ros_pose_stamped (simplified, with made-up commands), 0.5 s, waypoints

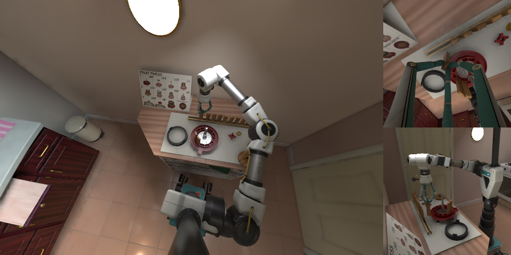R 596 83 201, 1 1 -100, -78 -62 -1, 6, tips 0 -14 198, 4 6 197, -5 6 197. Base. Camera 104 14 946, 43 13 -90, 28 -96 0
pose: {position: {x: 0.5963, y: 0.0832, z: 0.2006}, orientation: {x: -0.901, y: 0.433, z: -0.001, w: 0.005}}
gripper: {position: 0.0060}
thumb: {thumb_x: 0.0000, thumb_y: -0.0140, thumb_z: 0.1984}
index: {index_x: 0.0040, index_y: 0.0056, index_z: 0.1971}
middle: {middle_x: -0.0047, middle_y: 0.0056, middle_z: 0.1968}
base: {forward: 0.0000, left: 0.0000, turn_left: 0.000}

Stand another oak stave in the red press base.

pose: {position: {x: 0.5261, y: 0.0846, z: 0.2005}, orientation: {x: -0.992, y: 0.130, z: 0.002, w: 0.011}}
gripper: {position: 0.0000}
thumb: {thumb_x: 0.0000, thumb_y: 0.0022, thumb_z: 0.1926}
index: {index_x: -0.0080, index_y: -0.0064, index_z: 0.1901}
middle: {middle_x: 0.0079, middle_y: -0.0049, middle_z: 0.1909}
base: {forward: 0.0000, left: -0.0001, turn_left: 0.000}
